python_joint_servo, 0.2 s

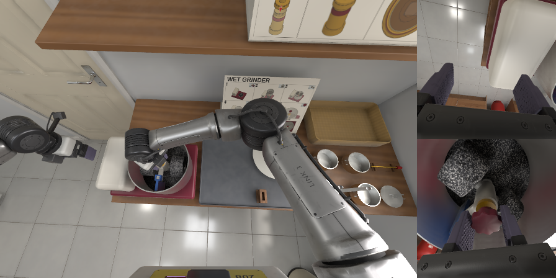R joints 77 -11 -102 87 -102 81 -134, 359 189 1084, 0 0 -100, 82 -58 0, 42. L joints 73 87 -90 119 81 -76 31, 370 459 1132, 0 0 -100, -5 -100 0, 94. Torso joints 548. Base. Head 0 69. Camera 216 0 1672, 36 0 -93, 0 -100 0
right.servo_j([1.341, -0.199, -1.777, 1.520, -1.786, 1.407, -2.340])
right.gripper.move(0.042)
left.servo_j([1.278, 1.511, -1.577, 2.072, 1.410, -1.318, 0.534])
left.gripper.move(0.094)
torso.move(0.548)
base.move(0.000, 0.000, 0.000)
head.move(0.000, 1.200)

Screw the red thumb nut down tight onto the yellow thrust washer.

right.servo_j([1.333, -0.201, -1.784, 1.511, -1.792, 1.399, -2.343])
right.gripper.move(0.032)
left.servo_j([1.278, 1.511, -1.576, 2.071, 1.411, -1.318, 0.533])
